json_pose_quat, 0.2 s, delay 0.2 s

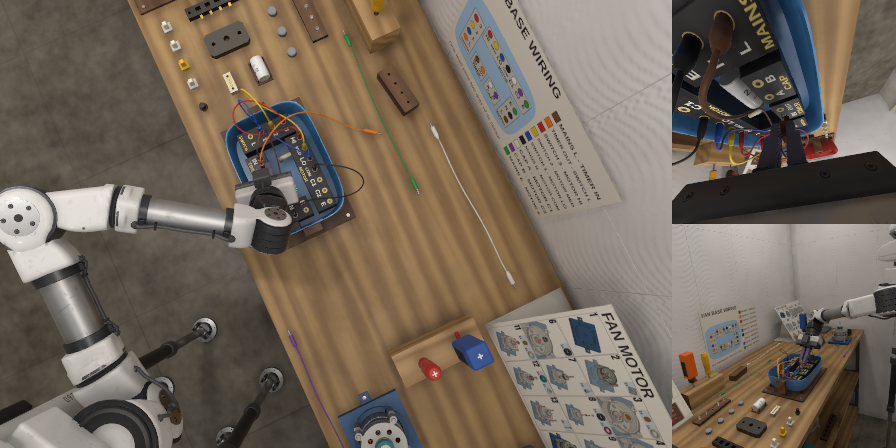R 700 127 958, 41 50 -76, -77 64 1, 8. Base. Camera 621 -109 1943, 8 5 -100, 58 -82 0
{"arm": {"position": [0.700, 0.127, 0.958], "rotation": [0.308, -0.395, 0.852, 0.151], "gripper": 0.008}, "base": [0.000, 0.000, 0.000]}

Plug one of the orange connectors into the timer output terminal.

{"arm": {"position": [0.700, 0.126, 0.946], "gripper": 0.000}}
